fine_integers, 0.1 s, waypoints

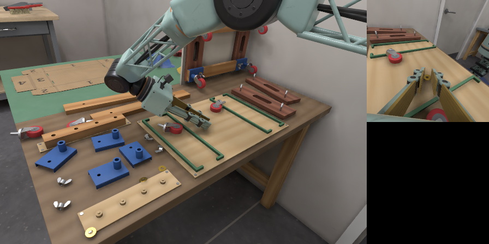R 861 48 838, -48 -72 -50, -83 56 0, 21. Base. Camera 357 581 1297, 64 -55 -54, -62 -79 7
86106,4818,83771,10150,-19016,5822,2124,0,0,0

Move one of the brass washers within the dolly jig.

86024,4876,83392,10162,-19123,5810,1793,-1,-3,-2
